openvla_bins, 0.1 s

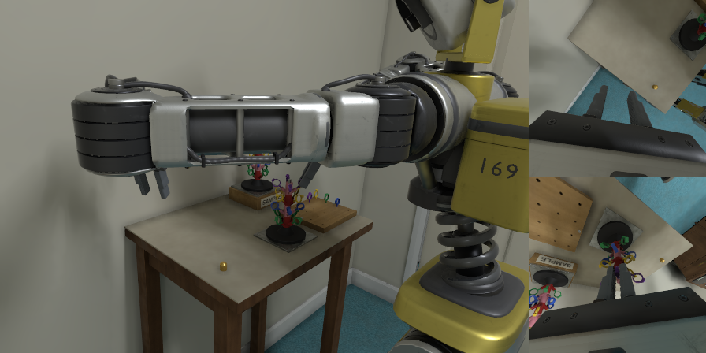R 98 13 930, -46 85 26, 3 31 -95, 9. L -228 28 775, 6 79 60, 95 14 -27, 36. Base. Camera 454, 5 -95 -31

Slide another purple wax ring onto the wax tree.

128 128 128 128 128 128 56 128 128 128 128 128 128 84 128 128 128
